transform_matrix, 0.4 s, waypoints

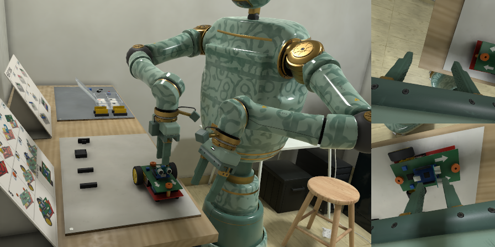R 415 73 975, 0 -1 -100, 21 98 -1, 34. L 416 267 973, 34 -6 -94, -20 -98 -1, 76. Base. Camera 930 840 1410, -57 -75 -33, -81 58 9
right matrix: -0.979 0.205 0.004 0.415 0.205 0.979 -0.009 0.073 -0.006 -0.008 -1.000 0.975; gripper: 0.034
left matrix: 0.920 -0.197 0.338 0.416 -0.188 -0.980 -0.061 0.267 0.344 -0.007 -0.939 0.973; gripper: 0.076
base: 0.000 0.000 0.000

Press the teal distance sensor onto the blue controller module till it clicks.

right matrix: -0.979 0.206 0.002 0.415 0.206 0.979 -0.010 0.001 -0.004 -0.010 -1.000 1.008
left matrix: 0.920 -0.198 0.338 0.416 -0.188 -0.980 -0.061 0.266 0.344 -0.008 -0.939 0.973
